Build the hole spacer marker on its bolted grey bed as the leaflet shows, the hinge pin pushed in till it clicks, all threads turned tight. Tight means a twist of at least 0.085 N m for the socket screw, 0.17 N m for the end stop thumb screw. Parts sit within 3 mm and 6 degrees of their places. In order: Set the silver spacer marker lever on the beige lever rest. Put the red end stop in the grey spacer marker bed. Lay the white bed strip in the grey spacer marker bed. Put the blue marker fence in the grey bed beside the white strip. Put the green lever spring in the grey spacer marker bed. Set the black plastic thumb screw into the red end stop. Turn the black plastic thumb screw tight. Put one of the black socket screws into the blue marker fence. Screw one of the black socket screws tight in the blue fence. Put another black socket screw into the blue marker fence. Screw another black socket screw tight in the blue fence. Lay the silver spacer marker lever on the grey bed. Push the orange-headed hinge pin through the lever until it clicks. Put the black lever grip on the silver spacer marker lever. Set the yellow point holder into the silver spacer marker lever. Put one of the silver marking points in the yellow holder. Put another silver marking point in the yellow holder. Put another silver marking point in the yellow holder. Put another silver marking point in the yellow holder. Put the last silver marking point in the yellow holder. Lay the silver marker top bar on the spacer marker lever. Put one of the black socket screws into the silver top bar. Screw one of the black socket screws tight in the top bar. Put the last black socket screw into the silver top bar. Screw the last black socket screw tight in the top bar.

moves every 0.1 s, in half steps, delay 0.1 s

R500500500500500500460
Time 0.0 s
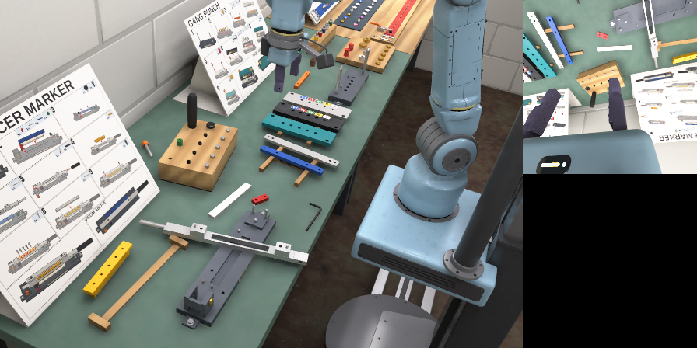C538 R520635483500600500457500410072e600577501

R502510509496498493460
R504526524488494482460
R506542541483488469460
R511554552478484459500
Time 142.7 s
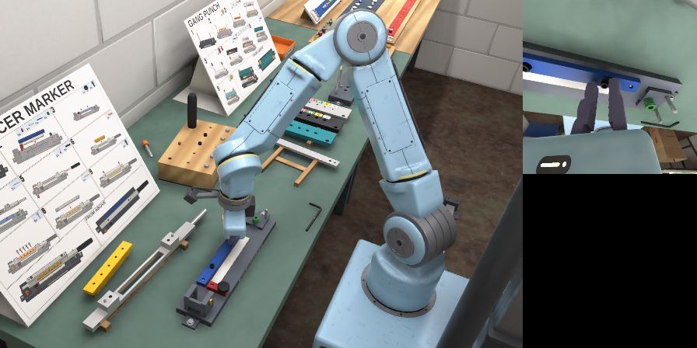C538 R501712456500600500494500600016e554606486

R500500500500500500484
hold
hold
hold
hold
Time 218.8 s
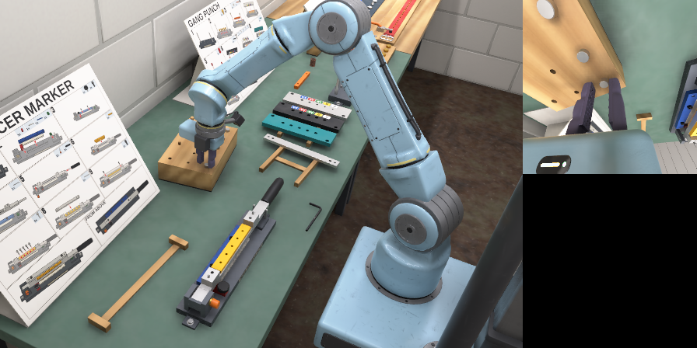C538 R485704506500600500586500449021e545601486

hold
hold
hold
R498500500500500500479
hold
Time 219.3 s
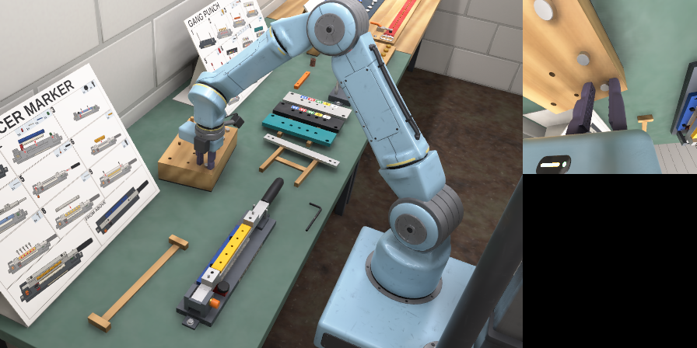C538 R485705506500600500586500449021e545601487

R500500500
hold
hold
hold
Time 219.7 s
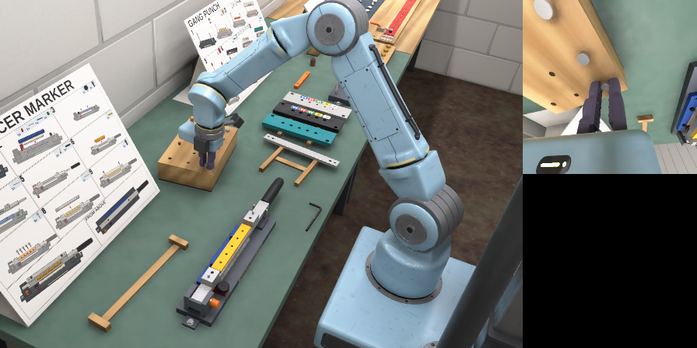C538 R485705506500600500586500449011e545601487

hold
hold
R500494500
R500486500
R500476500
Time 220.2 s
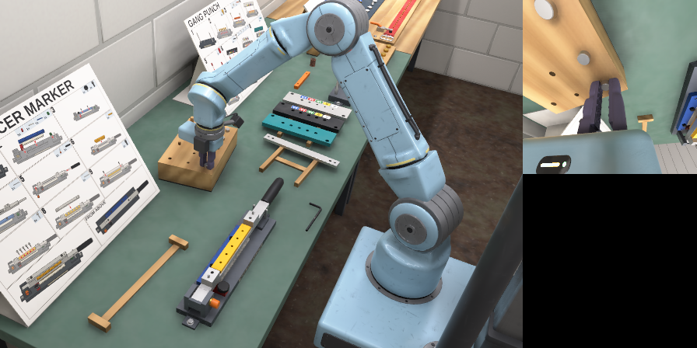C538 R485704506500600500586500449011e545601487

R500468500
R500462500
R501460494
R505468466500498500500
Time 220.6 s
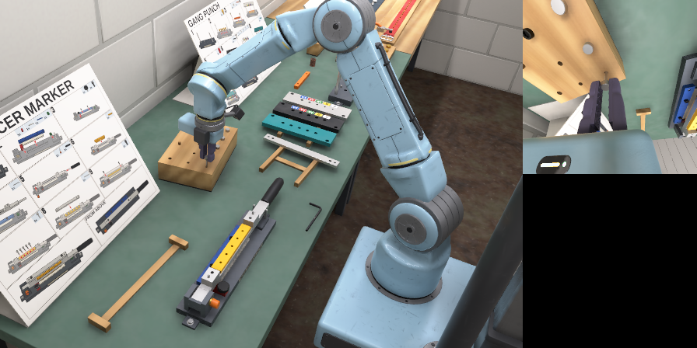C538 R485698506500600500586500449011e547598485

R509476432500496500500
R514484406500496500500
R518488391500496500500
R517494387500496500500
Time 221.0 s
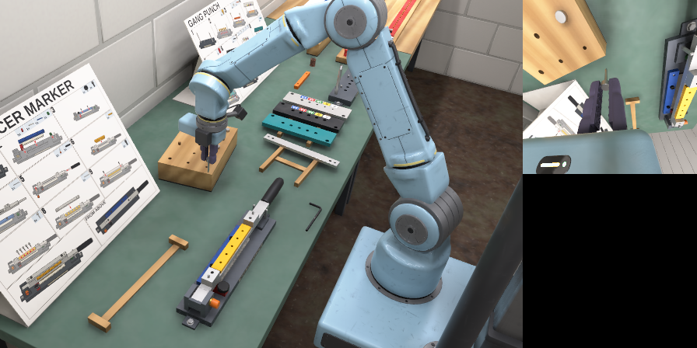C538 R487692493499600500587501451011e551592477

R518498383500494500500
R517502385498494500500
R518502383498496500500
R517504387500496498500
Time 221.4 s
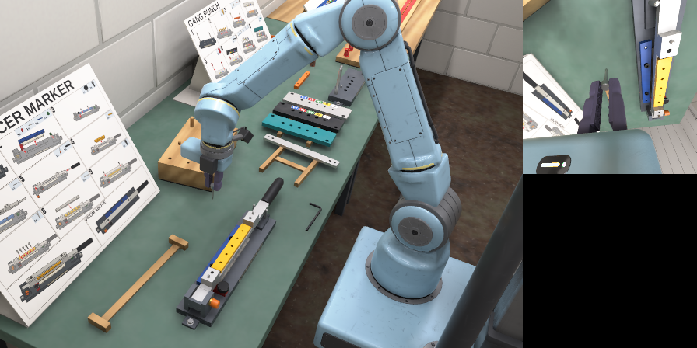C538 R491691468499600500589501455011e554587465

R517506387500494500500
R518510389
R517512395500496500500
R511510416
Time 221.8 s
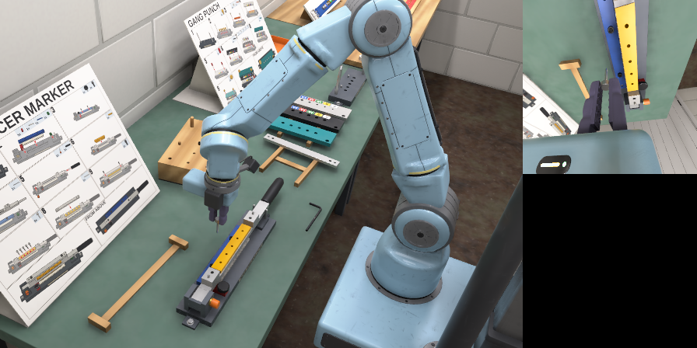C538 R495693443499600500591500457011e554585455

R510510438
R506506470
hold
hold
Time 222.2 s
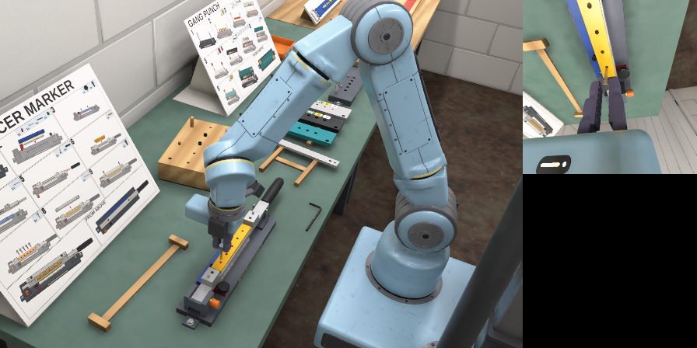C538 R498695429500600500591500459011e552586449

hold
hold
R500508500498500500500
R498516500
R498526500
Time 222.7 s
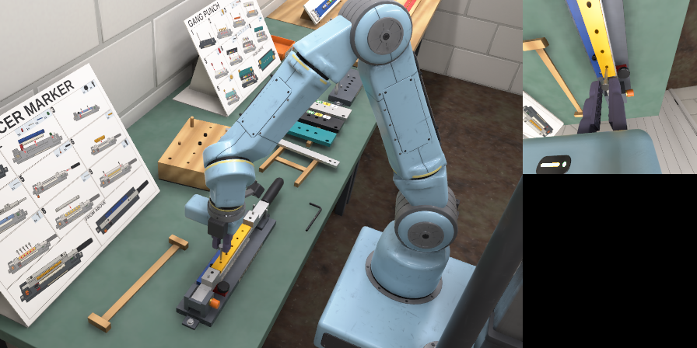C538 R498695429500600499591500459011e551586450

R500534500
R500536500
R500534500
R502520500
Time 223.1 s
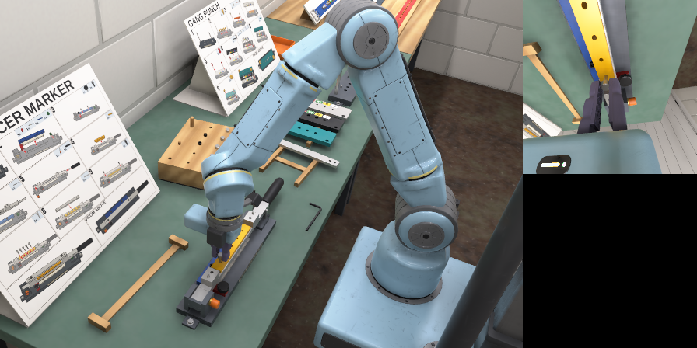C538 R497702429500600499591500459011e546589450

hold
R500500500
hold
R500500500500500500510
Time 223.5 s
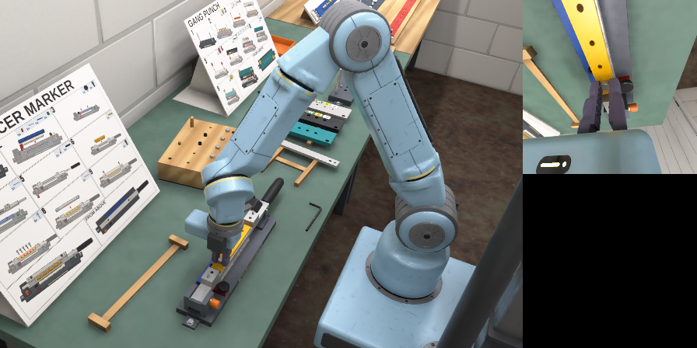C538 R497705429500600499591500459011e544590450

R500500500
hold
hold
hold
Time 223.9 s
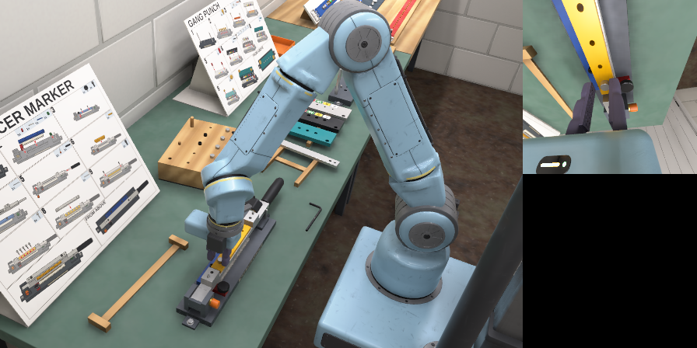C538 R497705429500600499591500459021e544590450

R502498499
R502494499
R502488499
R500482506
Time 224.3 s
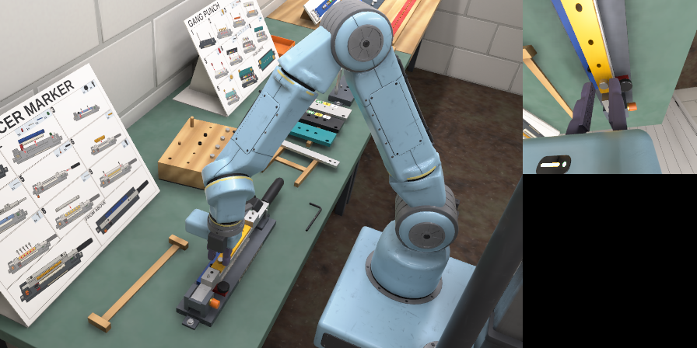C538 R498704429500600499591500459021e545589449

R497482534
R495484567500502500500
R492486595500504500500
R491488605500504500500
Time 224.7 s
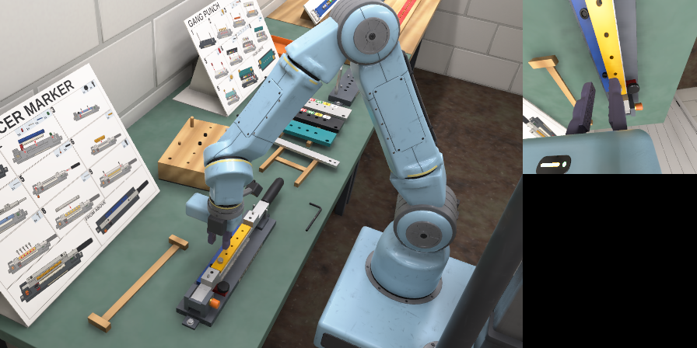C538 R497700439500600499591500458021e548588453

R490490609500504500500
R491490613500504500500
R491492615502504500500
R491492613502504500500
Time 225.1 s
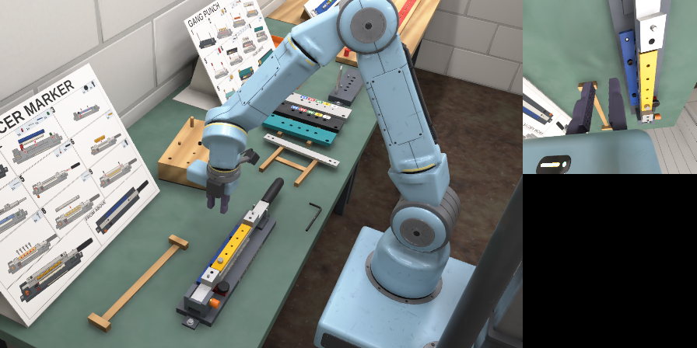C538 R495698464500600499589500455021e552588464

R490492611500504500500
R490494611500504500500
R489496613
R489496613502504500500
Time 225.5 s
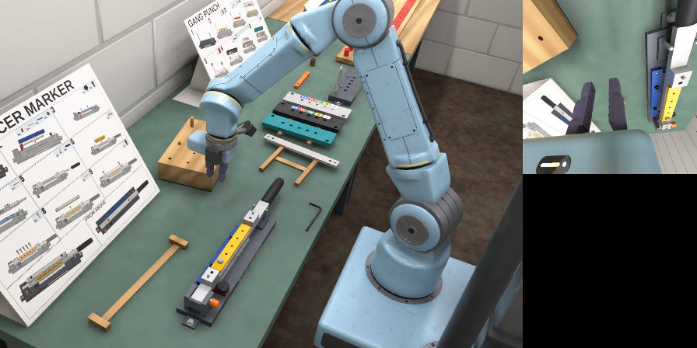C538 R492696488500600500588500452021e553591475

R492496612
R492496603500504500500
R493498585
R495500561502502500500
